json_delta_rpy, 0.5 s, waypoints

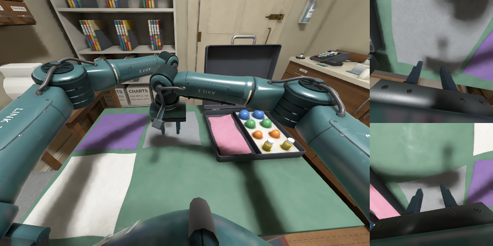R 451 96 91, 14 3 -99, -13 99 1, 44. L 629 122 89, 15 2 -99, -15 99 0, 44. Base. Head 6 40. Camera 114 8 419, 76 7 -65, 10 -100 0

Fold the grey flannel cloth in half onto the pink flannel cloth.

{"right": {"position": {"x": 32.6, "y": 4.4, "z": -51.5}, "rotation": {"roll": 0.3, "pitch": -2.6, "yaw": 0.5}}, "left": {"position": {"x": 31.4, "y": 4.7, "z": -51.3}, "rotation": {"roll": 0.3, "pitch": -2.6, "yaw": 0.0}}, "base": {"forward": 0.0, "left": -0.1, "turn_left": 0.0}}
